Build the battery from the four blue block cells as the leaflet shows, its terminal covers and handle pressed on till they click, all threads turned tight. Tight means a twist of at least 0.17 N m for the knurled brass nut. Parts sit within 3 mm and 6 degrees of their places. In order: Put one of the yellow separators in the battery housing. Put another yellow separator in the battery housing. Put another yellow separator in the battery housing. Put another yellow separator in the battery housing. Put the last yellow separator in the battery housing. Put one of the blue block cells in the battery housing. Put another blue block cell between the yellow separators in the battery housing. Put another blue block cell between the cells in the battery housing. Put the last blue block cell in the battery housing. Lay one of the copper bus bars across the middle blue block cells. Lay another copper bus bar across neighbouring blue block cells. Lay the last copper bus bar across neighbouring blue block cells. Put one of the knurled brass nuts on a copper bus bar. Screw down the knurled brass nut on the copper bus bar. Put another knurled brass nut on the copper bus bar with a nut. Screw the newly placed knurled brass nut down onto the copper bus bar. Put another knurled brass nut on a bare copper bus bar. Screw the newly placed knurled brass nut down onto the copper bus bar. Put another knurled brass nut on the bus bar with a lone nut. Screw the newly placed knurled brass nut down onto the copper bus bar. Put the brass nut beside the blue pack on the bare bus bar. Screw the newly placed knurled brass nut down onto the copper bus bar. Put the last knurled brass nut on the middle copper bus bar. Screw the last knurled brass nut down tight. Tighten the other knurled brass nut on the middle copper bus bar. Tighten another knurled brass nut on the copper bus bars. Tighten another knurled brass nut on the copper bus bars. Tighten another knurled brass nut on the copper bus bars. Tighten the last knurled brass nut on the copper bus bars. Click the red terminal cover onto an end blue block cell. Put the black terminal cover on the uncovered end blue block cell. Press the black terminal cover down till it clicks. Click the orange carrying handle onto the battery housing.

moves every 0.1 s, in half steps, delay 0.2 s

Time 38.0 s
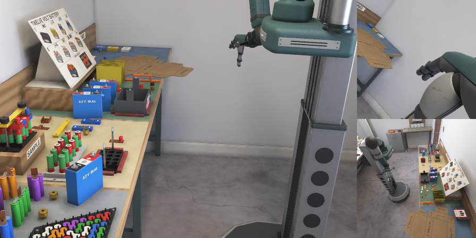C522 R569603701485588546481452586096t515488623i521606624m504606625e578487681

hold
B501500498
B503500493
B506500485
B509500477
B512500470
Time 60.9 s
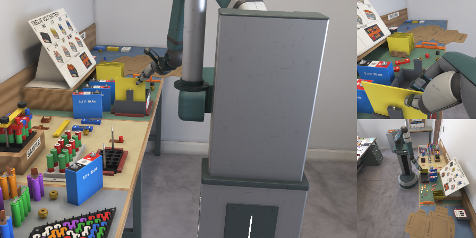C522 R466619638432573510512497599000t516540624i522552626m504553625e517500581

hold
R500520500
R500540500
R500552500
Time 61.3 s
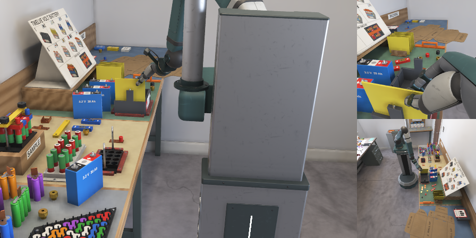C522 R466620638432573510512497599000t516540624i522552626m504553625e516501582

R500548500
R501538499
R501526499
R500512500
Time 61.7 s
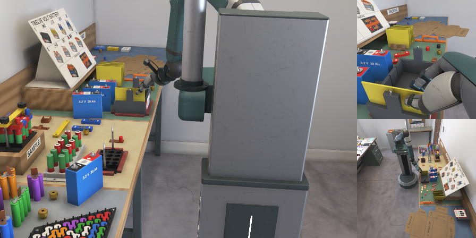C522 R466630638432573510512497599000t516540624i522552626m504553625e513508586

hold
hold
Rt501509497i499494498m500497499
Rt499500500i499500500m500499500
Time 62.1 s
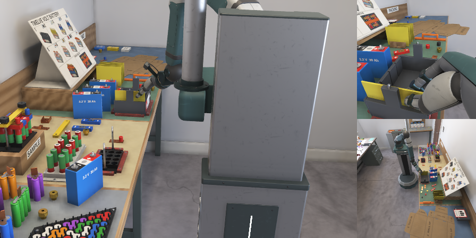C522 R466632638432572510512497599000t516540624i522552626m504553625e512512587

Rt500498500i500502500m500502500
Rt500496500i500504500m500504500
Rt500494499i500508499m500507499
Rt500494500
Rt500497500i500504500
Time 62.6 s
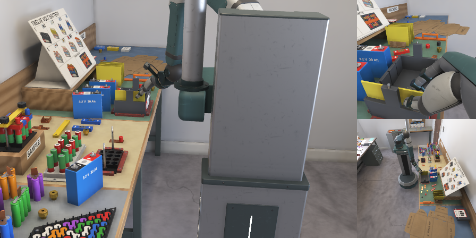C522 R466632638432573510512497599004t515537624i522556626m504556626e512512587

hold
hold
Ri499500500
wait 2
R500482500
R500460500
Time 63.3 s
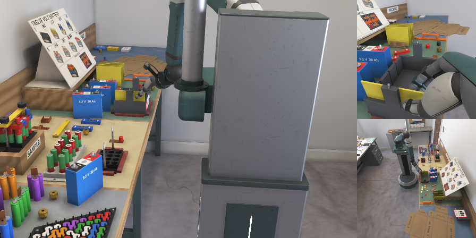C522 R466632638432572510512497599014t515533624i521561626m504561625e512512587

R497434503500500500500
R488424513
R462440538499498499500
R434464567
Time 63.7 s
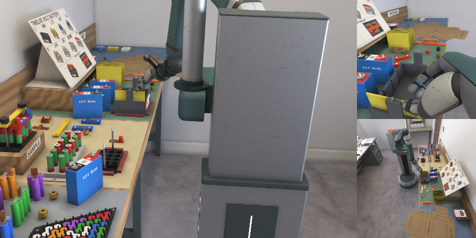C522 R466623639432572510512497599014t515533624i521561626m504561625e515505584

R419488584499496499500
R417502586499496499500
R417508584499496499500
R419510584499496499500
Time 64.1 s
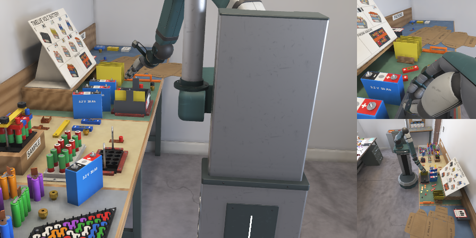C522 R452616652432573508510499599014t515533624i521561626m504561625e514503582

R428510575
R439508563499498499500
R454504547
R469504534
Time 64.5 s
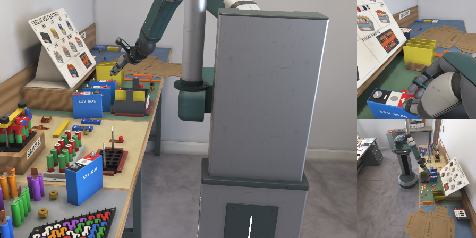C522 R435618668433574505508500600014t515533624i521561626m504561625e508516587

R486504517
R497502506
hold
hold
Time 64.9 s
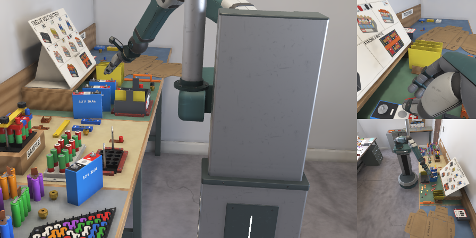C522 R429619674434575504507500600014t515533624i521561626m504561625e506524590

hold
B506500500
B516500500
B529500501
B540500501
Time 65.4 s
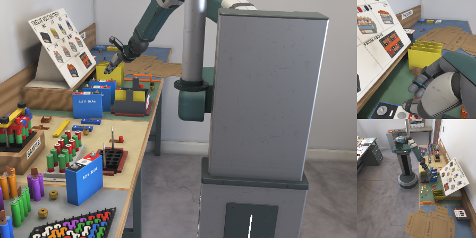C522 R430618675433574505507500600014t515533624i521561626m504561625e506524590

B549500501
B557500502
B563500502
B567500502
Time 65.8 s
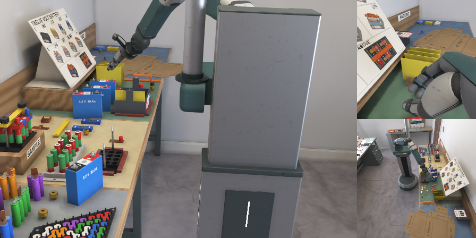C522 R431619693433574505507500600014t515533624i521561626m504561625e507524606

B568500502
B567500502
B564500502
B560500502
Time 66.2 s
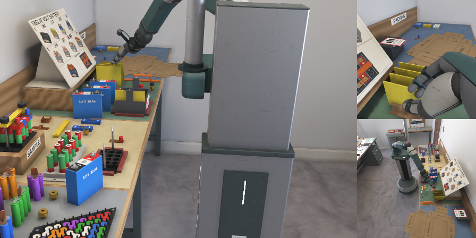C522 R432619720433574504506500600014t515533624i521561626m504561625e508524633

B553500502
B543500501
B532500501
B521500500
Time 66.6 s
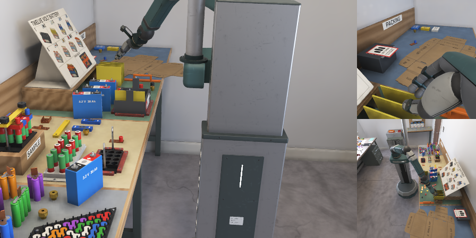C522 R432619744433574504506500600014t515533624i521561626m504561625e509524658

B510500500
hold
hold
hold
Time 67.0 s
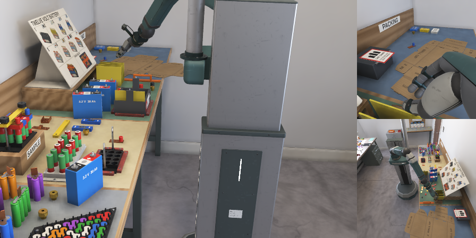C522 R432619751433574504506500600014t515533624i521561626m504561625e510524668

hold
R501522496500500500500
R504540490
R504548490
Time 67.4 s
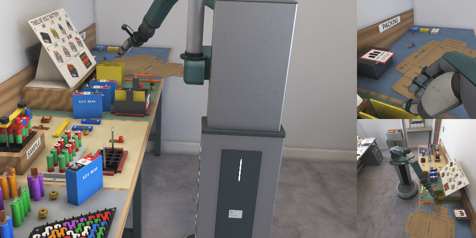C522 R432619751433574504506500600014t515533624i521561626m504561625e510524667

R501542496
R500536497
R500528500
R501516501
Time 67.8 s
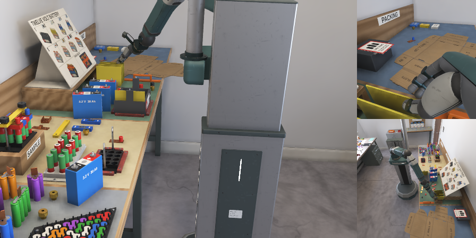C522 R433629749433574503506500600014t515533624i521561626m504561625e509530669

hold
R501502499
Rt498498501
R500502497500500500500t498503501i500494500m500496501
hold
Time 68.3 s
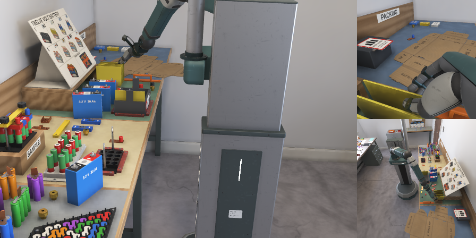C522 R433631749433574504506500600011t516535624i521561626m504561625e508533669

Rt499505500i500494500m500495500
R501498501t500506500i500494500m500494500
R503498503m500494500
Rt500503499m500499499
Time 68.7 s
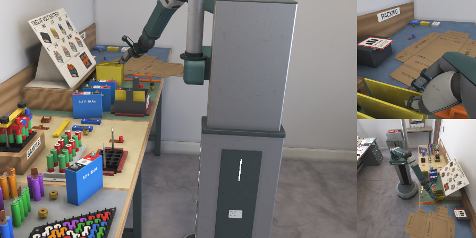C522 R433632749433574503506500600002t515539625i521555626m504557626e508533669

Rt501510496i500493497m500498498
Rt502517493i499490495m500496497
Rt503521491i499487494m500494497
R500496500t502520492
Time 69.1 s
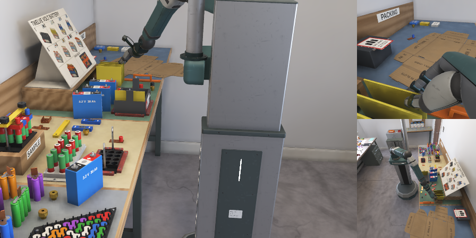C522 R433632749433574504506500600000t515540625i521553626m504555625e508533669

R500482500
R500466500
R500446500
R500432497
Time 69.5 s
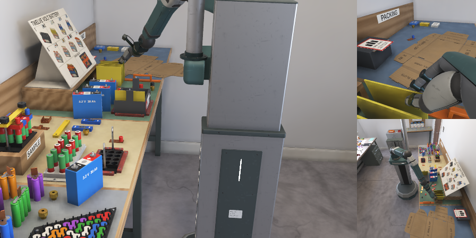C522 R433629749433574504506500600000t515541624i522553626m504554625e508532669

R500412497
R504400493
R523408469
R543428442
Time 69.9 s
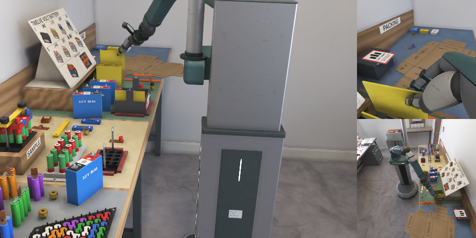C522 R433614749433574504506500600000t515541624i522553626m504555625e510521666

R561460420
R569486408
R573502404
R574502403
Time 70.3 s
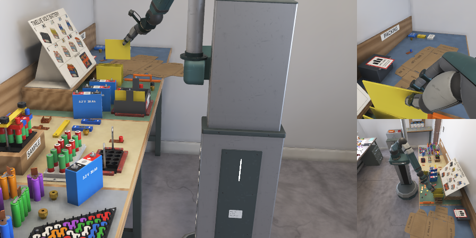C522 R443601737433574504506500600000t515541624i522553626m504555625e516503659

R574502403
R570502407
R562504419
R553504432
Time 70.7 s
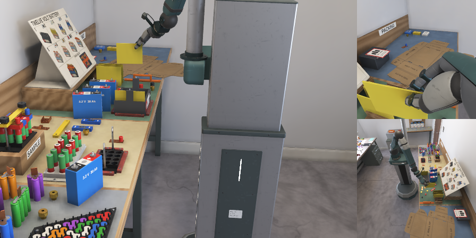C522 R459601717433574504506500600000t515541624i522553626m504555625e523491651

R539502446
R527500462
R513502480
hold
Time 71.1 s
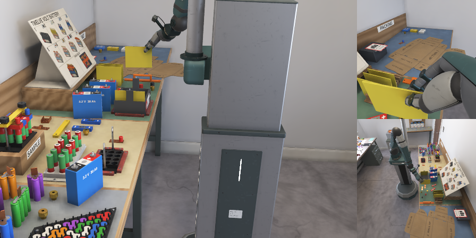C522 R470601704433574504506500600000t515541624i522553626m504555625e528485645

hold
hold
R501498523499504501500
R502500545500508503500
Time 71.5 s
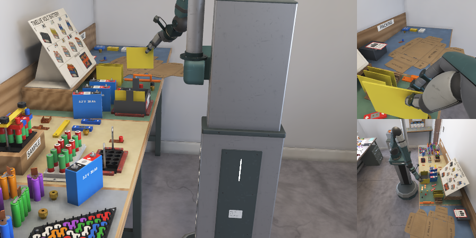C522 R471602703433574504506500600000t515541624i522553626m504555625e528484644

R505502556500510503500
R506502552500508503500
R504498534
hold
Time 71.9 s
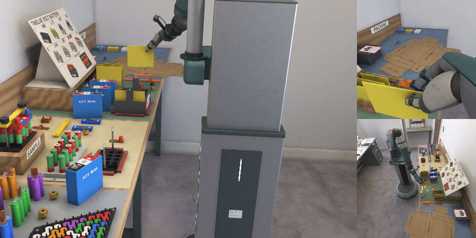C522 R471602711432573507511501599000t515541624i522553626m504555625e528486647

hold
hold
R501500501500500500500 B497500500
B488500501
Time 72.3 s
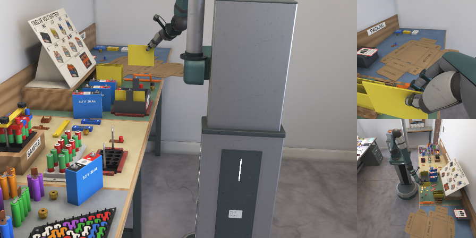C522 R471602714432573508512500599000t515541624i522553626m504555625e528487649

B476500501
B463500500
B452500500
B443500500
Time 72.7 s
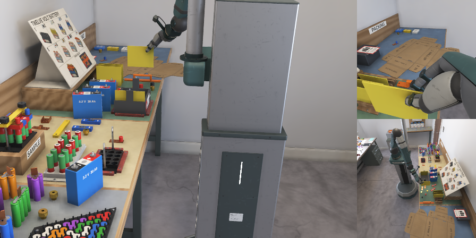C522 R471602708433573508512501599000t515541624i522553626m504555625e528487644

B438500501
B434500500
Rt503519493i498486494 B434500500
B436500500
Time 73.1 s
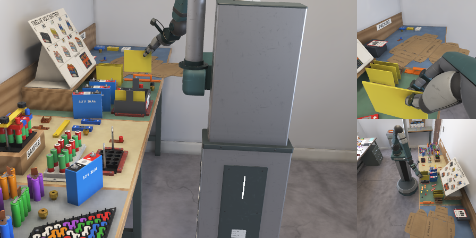C522 R469602683432573508512500599000t515541624i522553626m504555625e527487622

B441500501
B449500501
B459500501
B470500500
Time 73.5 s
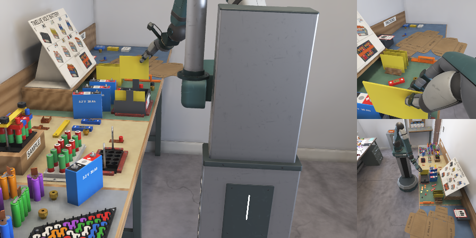C522 R468602660432573508512500599000t515541625i521553626m504555625e525487595

B483500500
hold
hold
hold
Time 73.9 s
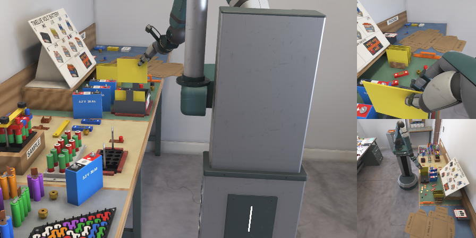C522 R467602646432573508512500599000t515541625i521553626m504555625e524487581

R500498497
hold
hold
hold
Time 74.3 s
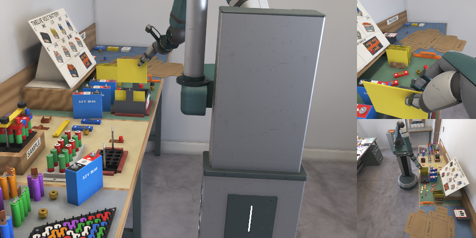C522 R467602646432573508512500599000t515541625i521553626m504555625e525487581

R499516501
R499534501
R497552506501500501500
R497560506
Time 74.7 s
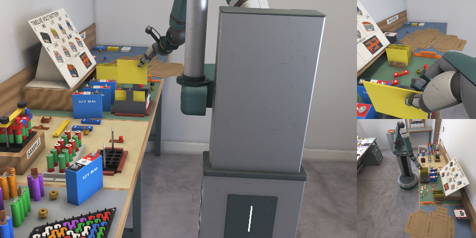C522 R467604647432573508512500599000t515541625i521553626m504555625e524487582

R499552504501500501500
R500538503
R501520501
hold
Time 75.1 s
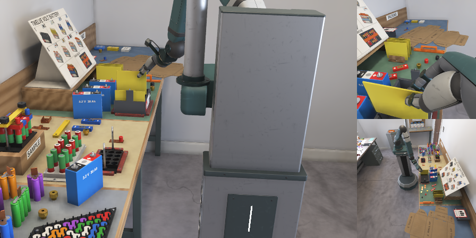C522 R466614648432573509512500599000t515541625i521553626m504555625e519496589

hold
hold
R500504500
R500510500
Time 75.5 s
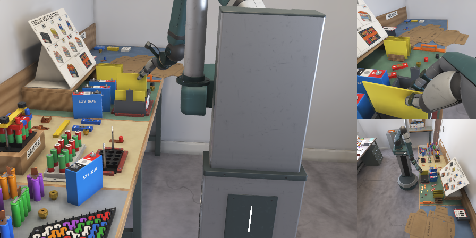C522 R466617648432573509512499599000t515541625i521553626m504555625e518498590

R500512500
R500510500
R500506500
hold
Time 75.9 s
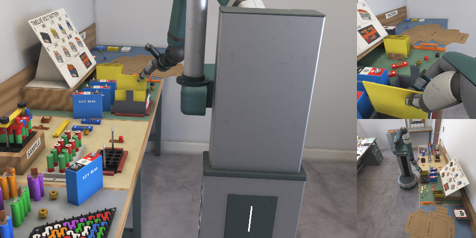C522 R466619648432573509512499599000t515541625i521553626m504555625e518499591

hold
hold
R500520500
R500540500
R500552500
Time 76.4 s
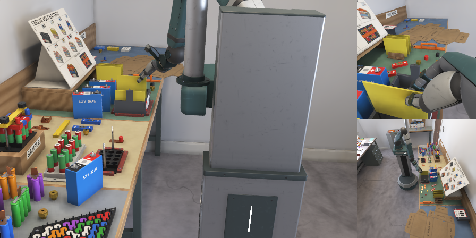C522 R466619648432573509512499599000t515541625i521553626m504555625e517500592

R500550500
R501538499
R503526500
hold
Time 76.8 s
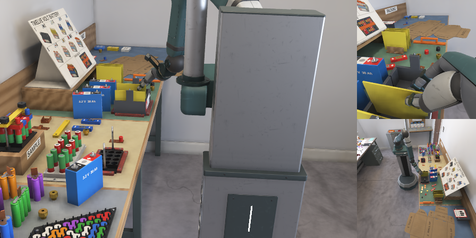C522 R466629648432573509512499599000t515541625i521553626m504555625e514508596

hold
R500502500
hold
Rt502514495i499489496m501496498
Rt501505499i500496499m500498500
Rt500499500i500501500m500501500
Rt500497500i500503500m500503500
Rt500495499i500505499m500505499
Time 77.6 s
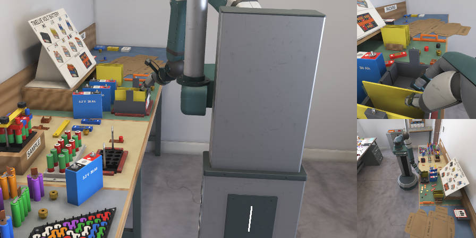C522 R466632648432573509512499599000t515541625i521554626m504555625e513511598

Rt500492499i500508499m500507500
Rt500494500i500505500m500503500
Rt500497500
hold
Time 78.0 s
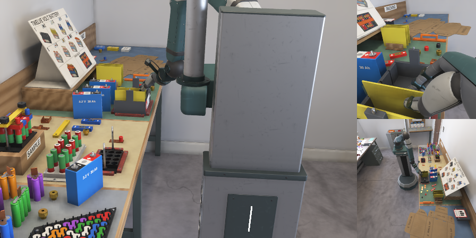C522 R466632648432573509512499599009t515535624i521559625m504560625e513511598

hold
R500480500
R500460500
R496434504
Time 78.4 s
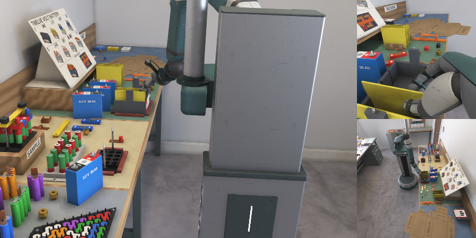C522 R466632648432573509512499599013t515533624i521561626m504561625e513511598

R488424513
R460440540500498500500
R433466566499496499500
R418490579499496499500
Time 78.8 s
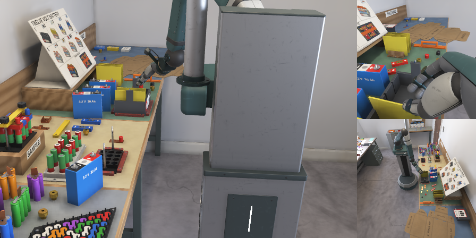C522 R466622649432573509512499599013t515533624i521561626m504561625e517501593

R414502584500496497500
R415508582500496497500
R415508579501496499500
R425508572500496500500
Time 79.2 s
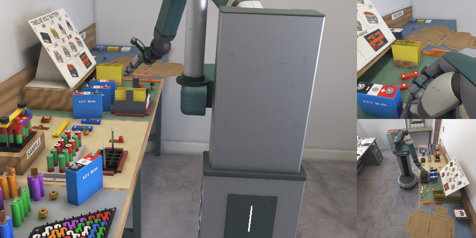C522 R449617664433574506509500600013t515533624i521561626m504561625e513506594

R437508562
R453506544500498500500
R467504532
R484502518
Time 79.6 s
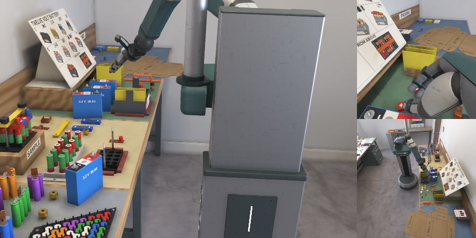C522 R433618679433574504506501600013t515533624i521561626m504561625e508519599

hold
hold
hold
hold
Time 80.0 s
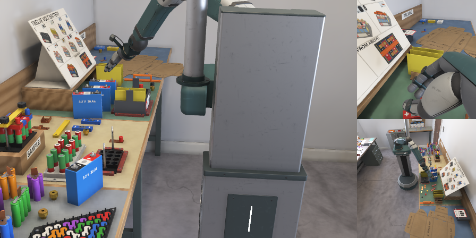C522 R428619683433575503506501600013t515533624i521561626m504561625e506524600

B501500500
B507500500
B519500500
B533500500
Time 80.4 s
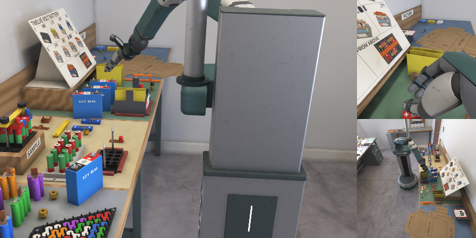C522 R429619683433574504506500600013t515533624i521561626m504561625e506524600

R500504506 B545500500
B554500500
B560500500
B564500500
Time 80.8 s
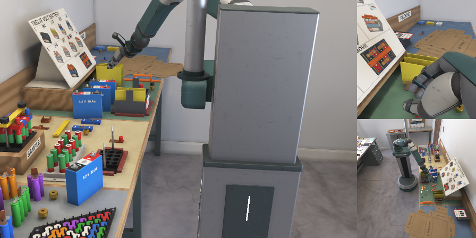C522 R429619698433574504506500600013t515533624i521561626m504561625e507524612

B564500500
B562500500
B555500500
B546500499
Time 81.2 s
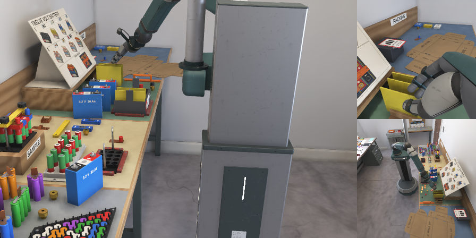C522 R431619725433574503506501600013t515533624i521561626m504561625e508524638

B534500499
B521500500
hold
hold
